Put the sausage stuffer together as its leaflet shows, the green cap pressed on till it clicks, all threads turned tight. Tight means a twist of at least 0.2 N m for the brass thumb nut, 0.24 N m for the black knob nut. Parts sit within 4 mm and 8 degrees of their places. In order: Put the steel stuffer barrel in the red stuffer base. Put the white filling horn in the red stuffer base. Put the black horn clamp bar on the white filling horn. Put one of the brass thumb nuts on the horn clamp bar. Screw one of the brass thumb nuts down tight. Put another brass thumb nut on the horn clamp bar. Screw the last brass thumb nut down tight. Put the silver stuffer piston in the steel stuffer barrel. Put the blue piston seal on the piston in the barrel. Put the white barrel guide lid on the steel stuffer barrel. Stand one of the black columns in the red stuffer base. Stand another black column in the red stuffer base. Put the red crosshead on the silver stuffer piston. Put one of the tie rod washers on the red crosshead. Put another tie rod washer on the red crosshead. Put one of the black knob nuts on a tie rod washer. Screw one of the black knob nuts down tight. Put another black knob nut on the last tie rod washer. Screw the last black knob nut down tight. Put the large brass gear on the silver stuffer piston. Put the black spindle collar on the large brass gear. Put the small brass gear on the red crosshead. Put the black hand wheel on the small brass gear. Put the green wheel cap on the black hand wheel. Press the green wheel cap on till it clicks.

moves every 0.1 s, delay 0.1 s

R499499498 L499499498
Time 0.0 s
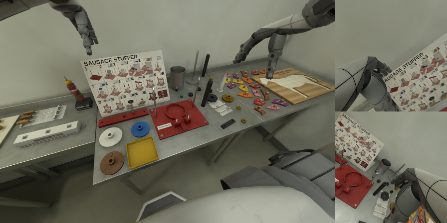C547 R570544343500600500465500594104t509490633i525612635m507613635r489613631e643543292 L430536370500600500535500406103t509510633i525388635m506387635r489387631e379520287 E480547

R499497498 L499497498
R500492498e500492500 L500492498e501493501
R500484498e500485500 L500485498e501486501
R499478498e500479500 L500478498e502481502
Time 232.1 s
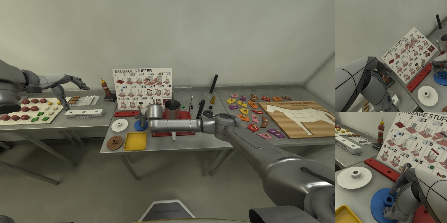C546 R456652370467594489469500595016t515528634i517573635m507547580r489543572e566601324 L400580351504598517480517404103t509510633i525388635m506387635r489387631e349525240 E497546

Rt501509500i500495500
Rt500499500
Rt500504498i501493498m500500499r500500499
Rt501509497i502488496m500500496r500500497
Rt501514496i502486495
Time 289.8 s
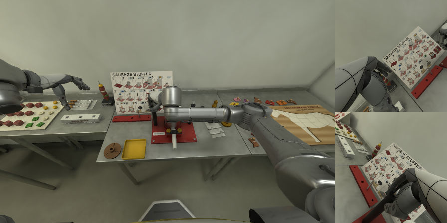C546 R481615369488598517446479581017t516533634i526566635m506566635r489546560e588586327 L400581352504598517480518404103t509510633i525387635m507388636r488390632e349526241 E497546

Rt499510497i499495498m500496498 L503496500t501493501i500504501m500504500r500504500
Rt500499500i500501500m500500501 L506493503499499500500t502490501i500507501m500507500r500508500
Rm500501500 L513504509498498500500t502489500i500510500m500510499r500510500
L521525516497496501500t502490500i500510500m500510500r500511500
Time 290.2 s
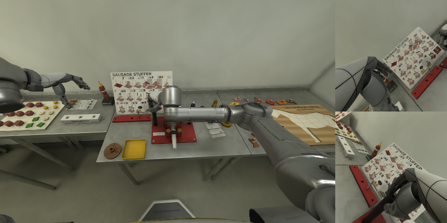C546 R481615369488598517446479581020t515531634i526568636m506567636r489546560e588586327 L401579353504599516481517403091t510502634i525394636m507393636r488395632e348529245 E497546

R501492499t500499500i500501500m500501499 L526540521497495501500t501497500i500509500m500510500r500504500
R501479499i500501500 L527544522497495500500t500497500i500503500m500505500r500504500
R509466499t499495500i500506500m500506500r500500501 L527544520497495500500t500498500i500499500m500499500
R520459497500501500500t499492500i500509500m500509500r500498505 L527543519497495501500t501491500i500501500m500499500
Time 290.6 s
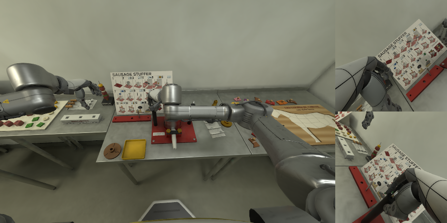C546 R482607369488598517446479581025t515529634i526570636m506570635r489546560e589582328 L413599362503599511488511401075t511494634i525403636m507403635r488403631e350550264 E497546

R532459496500502499500t499494500r500497507 L528543520498495501500t500499500i500500499m500502500
R540462497499503499500t500498500r500498507e531471496 L528544521498495501500t500498500i500500499m500501500e522543539
R545466497499503500500r500499506e536472491 L528545521497495501500t499503500i500501500m500502500
R547468497499503500500r500500504e537474487 L527544521497495501500
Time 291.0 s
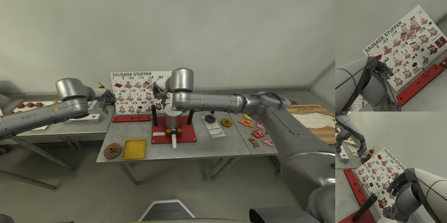C546 R494593368489598518448479583038t514524634i526578636m506577635r489543568e602571326 L422615371501600507495507400071t512491634i525403635m507404636r488404631e358569280 E497546

R549476496499503499500e539479482 L526543521497495501500
R552485496500503499500e543484475 L526544521498495501500t500501500
R555492496500503499500e545488469 L524542518498495500500
R556496496499504500500e544488465 L520539515498496500500
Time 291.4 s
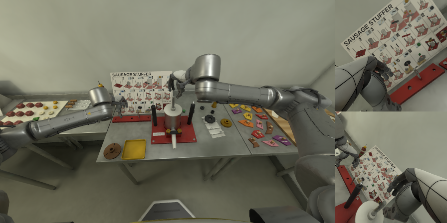C546 R518585367490598518453479586037t514524634i526578636m506577635r489543571e620564316 L434637380500600501503501400072t511493634i525405636m507405636r488404631e370583291 E497546

R556496496499504500500 L513533509
R555496496499504499500 L505525503
R554496495499504499500 L500515500
R553496495499503499500 L499505499
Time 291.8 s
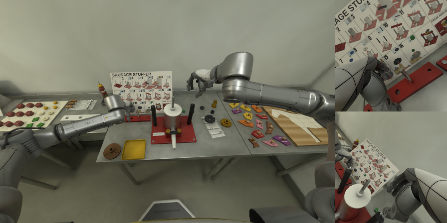C546 R539584366491598518457480588037t514524634i526578636m506577635r489543571e637557298 L437647383500600499504499400072t511493634i525405636m507405636r488404631e375590294 E497546

R553496496499503500500
R554497497500504500500
R554497497500504499500
R554496496499504499500
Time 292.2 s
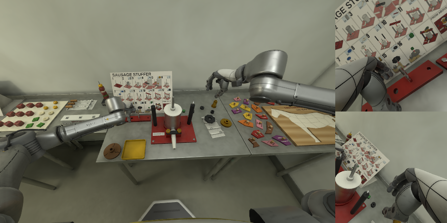C546 R562583365492598517461481590037t514524634i526578636m506577635r489543571e648546277 L437648383500600500505500400072t511493634i525405636m507405636r488404631e375590294 E497546

R554496496499504500500 L499500499
R553496496500504500500
R551496496500503499500
R547496496499503499500
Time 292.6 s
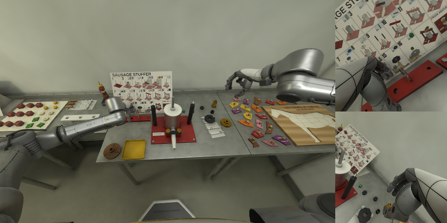C546 R588581363494598517466482592037t514524634i526578636m506577635r489543571e651529259 L437648383500600500505500400072t511493634i525405636m507405636r488404631e375591294 E497546

R539497497499503499500
R529498497
R517498498
R506499498500501500500
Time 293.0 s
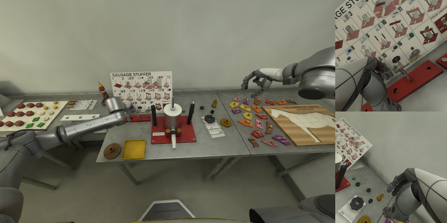C546 R600581363495599516469483593037t514524634i526578636m506577635r489543571e650521252 L437648384500600500505500400072t511493634i525405636m507405636r488404631e375591294 E497546

hold
hold
hold
hold
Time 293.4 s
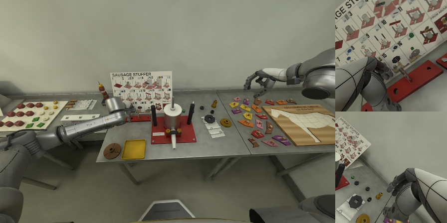C546 R601581363495599516469483594037t514524634i526578636m506577635r489543571e650520251 L437648383500600500505500400072t511493634i525405636m507405636r488404631e375591294 E497546

L499499499
R497499498 L498499500
hold
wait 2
L499507499t500498500i500502500m500503500r500503500
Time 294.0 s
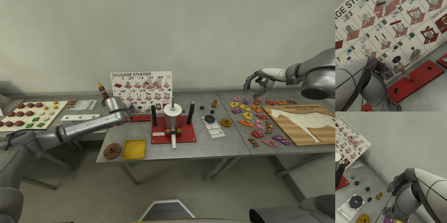C546 R601581363495599516469483594037t514524634i526578636m506577635r489543571e650521251 L437648384500600500505500400072t511493634i525405636m507405636r488404631e375591294 E497546

L498514499500499501500t501494500i500506500m500507500r500506500
L499515499t501491500i500509500m500509500r500509500
L499512499t502489500i500510500m500510500r500510500
L499507499t502490500i500511500m500511500r500511500
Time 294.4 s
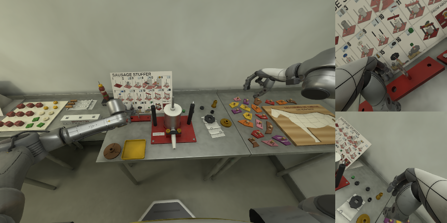C546 R601581363495599516469483594037t514524634i526578636m506577635r489543571e650521251 L437653384499600500505500400057t513486634i525412636m507413636r488411631e377594293 E497546

Lt502490500i500511500m500511500r500511500
Lt501496500i500505500m500505500r500505500
Lt500495499i500503499m500502499r500501500
Lt501479496i499510498m500505498r500503499
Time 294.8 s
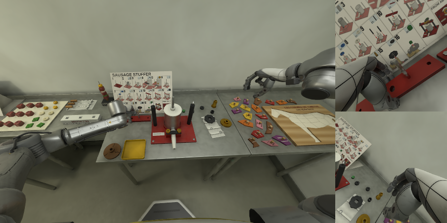C546 R600581363495599516469483594037t514524634i526578636m506577635r489543571e650521251 L436655384499600500505500400043t514480634i525421635m507420636r488420632e377594293 E497546

Lt503466490i498518495m500509496r500505499
Lt503464489i498520495m500511497r500506499
Lt504463488i498522494m499513496
Lt504463488
Lt504463488
L500497499t503463488
L500486499t503463488
L503473501t503463488
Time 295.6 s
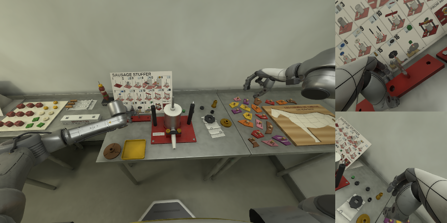C546 R601581362495599516469483594037t514524634i526578636m506577635r489543571e650521251 L437652384499600500505500400042t514479634i525421635m506421635r488421632e377593293 E497546

L511459504t503464488e501480515
L520450507t503464489i499521495m500512497
L525447509t503464489
R500499499 L527448509t503465489
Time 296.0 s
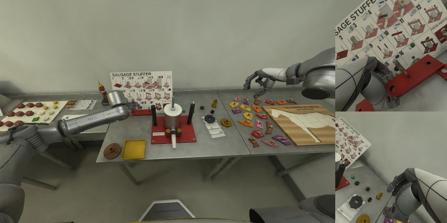C546 R601580362495599516469483594037t514524634i526578636m506577635r489543571e650520251 L444635387499600500506500400042t514479634i525421636m506421636r488421632e379585300 E497546

L526449509t503466490i498520495
L525449509t502467490i498518495m500511497e518476525
L525450509t502469491e519474525
L525450509t502470492i498517496m500510497e520473524
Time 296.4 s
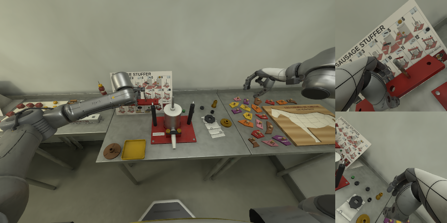C546 R600581362495599516469483594037t514524634i526578636m506577635r489543571e650521251 L455615391499600500506500400042t514479634i525421635m507421636r488421632e386576310 E497546

L525450508t502470492
L526450508t502470492
L530455506t502470492
L535461503t502469491
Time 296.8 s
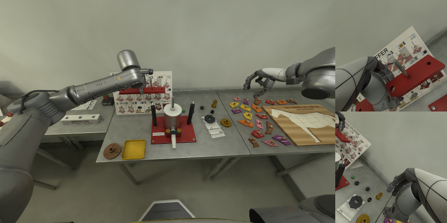C546 R600581362495599516469483594037t514524634i526578636m506577635r489543571e650520251 L467595395499600500505500400042t514479634i525421636m507421636r488421632e396565320 E497546

L543472495t502468491
L548484486t502468491i499518496e536491517
L547491476t502467490m499511497e532496513
L543492468t502467490e528498510
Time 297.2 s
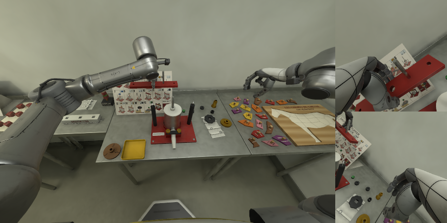C546 R600581362495599516469483594037t514524634i526578636m506577635r489543571e649520251 L486588390499600500506500400042t514479634i525421636m507421636r488421632e409561326 E497546

L541492464t502468491e529499509
L539492464t502468491i498518495e528497508
L536494467t502468491e525485508
L530498472t502469491m500510497e520477507
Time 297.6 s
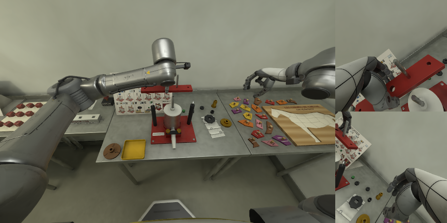C546 R600581362495599516469483594037t514524634i526578636m506577635r489543571e649521251 L503586376499600500506500400042t514479634i525421636m506421636r488421632e420559330 E497546

L518505482t502468491e510479504
L505511493t502468491e502493501
L498508498t502467490e500501500
L497502499t502467490e500501500
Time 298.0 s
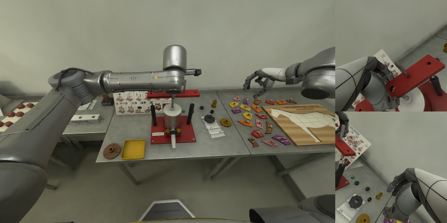C546 R600580362495599516469483594037t514524634i526578636m506577635r489543571e649521251 L508590371499600500506500400042t514479634i524421636m506421636r488421632e422554331 E497546

Lt502467490
Lt502467490m500511497
Lt502467490
Lt502467490
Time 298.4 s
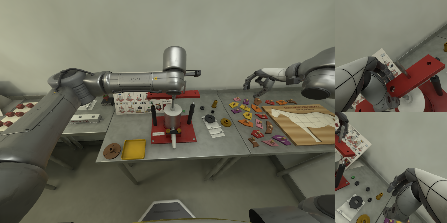C546 R600580362495599516469483594037t514524634i526578636m506577635r489543571e649520251 L508590371499600500505500400042t514479634i525421636m507421636r488421632e422554331 E497546

L498498499499501500500t502467491
L498499499499501499500t502467491
L498500499t501467491
L499501498t501468491m500510497r501505499
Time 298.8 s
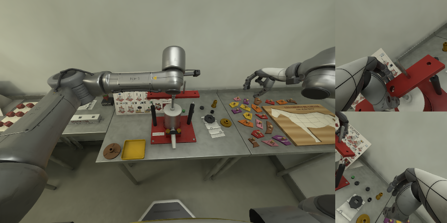C546 R600580362495599516469483594037t514524634i526578636m506577635r489543571e649521251 L508590371500600499505499400042t514480634i525421636m507421636r488421632e422555331 E497546

L499501498t501468491i499517496
L500502498t501468491
L499502499t501469491
L499502499t501469491
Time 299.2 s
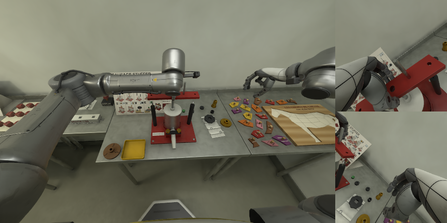C546 R600580362495599516469483594037t514524634i526578636m506577635r489543571e649521251 L508592371500600499505499400042t514480634i525422636m507421636r489421632e422556331 E497546

L498501498t501469491
L499499498t501469491
Lt501468491
Lt501468491
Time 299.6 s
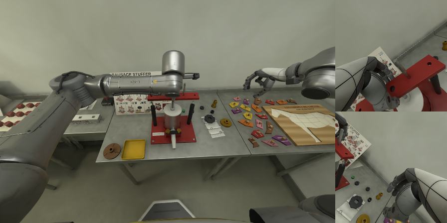C546 R600580362495599516469483594037t514524634i526578636m506577635r489543571e649521251 L508593371500600499505499400042t514480634i525422636m507421636r489421632e422557330 E497546

Lt501469491
Lt501469491
L499499498t501469491
L499504498t502468491
L499510498t502468491
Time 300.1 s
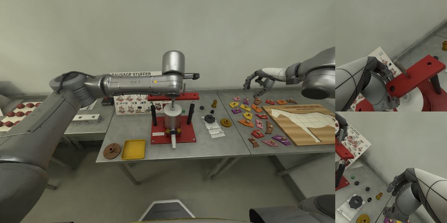C546 R600580362495599516469483594037t514524634i526578636m506577635r489543571e649521251 L508594371500600499505499400042t514480634i525422636m507421636r489421632e421557330 E497546

L499511498t502468491
L499508498500499499500t502469491
Lt502469491
L499499498t502469491
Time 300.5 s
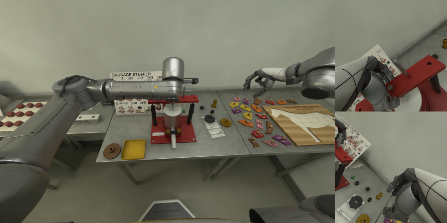C546 R600580362495599516469483594037t514524634i526578636m506577635r489543571e649520251 L508598371501600499505499400042t514480634i525422636m507421636r489421632e421560330 E497546

Lt502468491
Lt502468491
Lt502468491m499510497
L499499498t502469491
L499502498t502469491
L499503498t502469491
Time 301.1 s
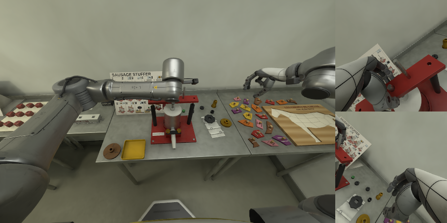C546 R600580362495599516469483594037t514524634i526578636m506577635r489543571e649520251 L508599371501600499505499400042t514480634i525422636m507421636r489421632e421561330 E497546

L499503499t502468491
L499502499t502468491
L499502498t502468491
L499500498500500500500t502468491
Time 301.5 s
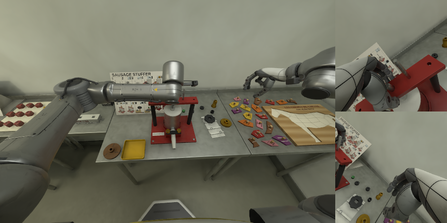C546 R600580362495599516469483594037t514524634i526578636m506577635r489543571e649521251 L508601371501600499505499400042t514480634i525422636m506421636r489421632e421562330 E497546

Lt502468491
Lt502469491
Lt502469491
Lt502468491
Lt502468491
L499502499t502468491
L499509499t502468491
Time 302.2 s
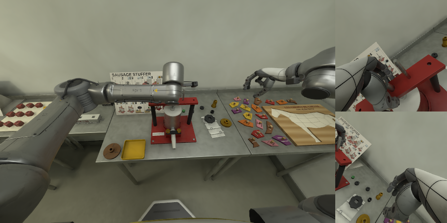C546 R600580362495599516469483594037t514524634i526578636m506577635r489543571e649521251 L508602371501600499505499400042t514480634i525422636m506421636r489421632e421563330 E497546

L499512498t502468491r499505499
L499510498t502468491
L499506498t502468491
Lt502468491
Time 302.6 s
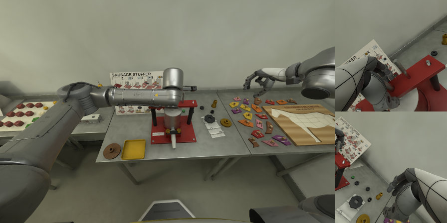C546 R600580362495599516469483594037t514524634i526578636m506577635r489543571e649521251 L508608371500600499505499400042t514480634i525421636m506421636r488421632e421566329 E497546

Lt502468491
Lt502468491
Lt502468491
Lt502468491
Lt502468491
Lt502468491
Lt502468491
Lt502468491
Lt502468491
Lt502468491
Lt502468491
Rt499496501i499505501m500496498 Lt501468491r501505499
Rt498486502i497516502m499482486 Lt501468491
Rt496475501i494524501m499472467 Lt501468491
Rt496474499i493524499m500476458 Lt501468491
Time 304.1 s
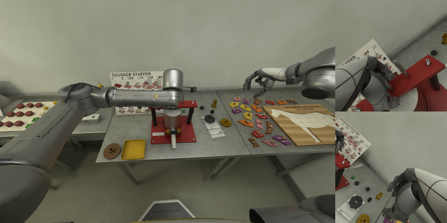C546 R600580362495599516469483594046t513515636i524589638m506564625r489543571e649520251 L508608371500600499505499400042t514480634i525421636m506421636r489421632e421566329 E497546

Rt497480497i494518496m501490467 Lt501468491
Ri496509497m501498480 Lt501468491
Rm501500491 Lt501468491
Rm500500495 Lt501468491
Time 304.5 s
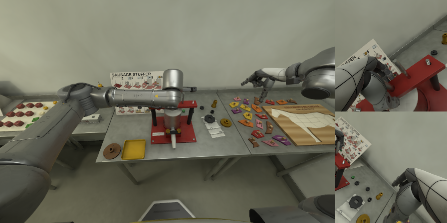C546 R600580362495599516469483594071t509491633i517608635m506547583r489543571e649520251 L508608371500600499505499400042t514480634i525421636m506421636r489421632e421566329 E497546

R499498498t500502501i500501500m500500498 L499498498t501476494i499513497m500507498r500504499
R497494498t501506501i500497500 Lt500492499i500504500m500503500r500501500
R494494498500499500500t501509501i500493500 Lt500501500i500499500m500499500r500499500
R488513498499497499500t502510500i500490500
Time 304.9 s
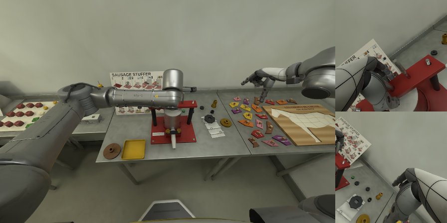C546 R600579362495599516469483594067t509493634i516606636m506547580r489543571e649521251 L508608371501600499505499400044t513480634i525420636m507420636r489420632e421566329 E497546

R483534499498495499500i500490500 L498497498r500499500
R481546499498495499500i500490497 L496488498t500501500i500500499m500500499e497490501
R481547499498495499500t501502499i500490493e504536522 L489478497500501500500t500503500i500498500m500498500r500497500
R480546498498495499500t501505499i500490490 L472478493501502500500t499506500i500494500m500494500r500494500
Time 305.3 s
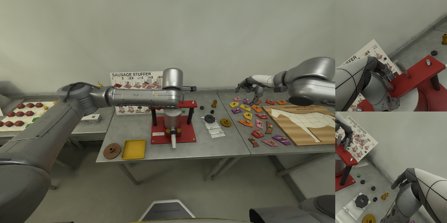C546 R592597362495599512462487592050t511503634i516590632m506547580r489543571e651533259 L506603371501600499505499400047t513482634i525419635m507418635r489418632e419563329 E497546

R479545498498495499500t502509496i500491491 L453483490502503500500t499507500i500492500m500492500r500492500
R479546497498495498500t502510493i500491495 L444487489502504500500t499504500
R480546498499495498500t503510490i501491498 L443489489502504500500t500501500m500498500e446494477
R481547498499495499500t502509492i501490500 L445489489502504500500e446491473
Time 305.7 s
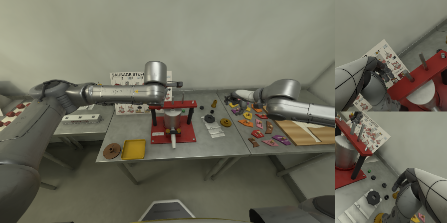C546 R584617362496600509455490589031t513515627i517578624m506547580r489543571e652550267 L486597367501600503499503400061t512488634i525411635m507411636r489410632e398560322 E497546

R482547498498495499500t502510495i501495500 L445489489502504500500e448490469
R481547498498495499500t502508499i501495500 L444489489502503500500e448489464
R481545498498495499500t501506500i500496500 L443489489502503500500
R484540498499496499500t501505500i500496500 L444490488502503500500
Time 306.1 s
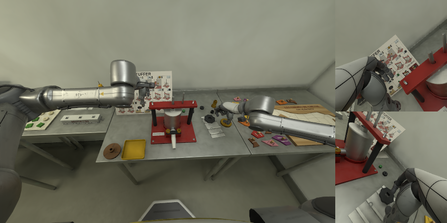C546 R577635362497600506449493586018t515525622i518571624m507547580r489543571e648568273 L465593363501600506495506400060t512487634i525411635m507411636r489410632e375556306 E497546

R489535498499497499500 L445489488502504500500
R494527499t501505500 L445489489502504500500
R498518499t501505500 L445489489502504500500
R500509499t500501500i500498499 L445489489503503500500e469474442
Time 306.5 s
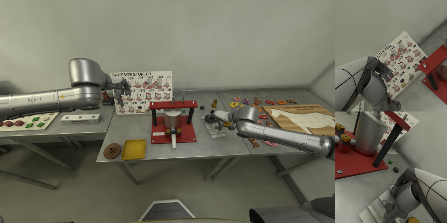C546 R574649362497600504446495584012t516530622i518569624m507547580r489543571e646577274 L442589359502600509489510401060t512487634i525411635m507411636r489410632e357549284 E497546

Rt500505499i501493498m500500498r500500499 L445488488503503500500
Rt500501500i500499500m500501500r500500501 L445488489503503500500
Rm500500501r500500501 L446489489502504500500
L449490490502503500500
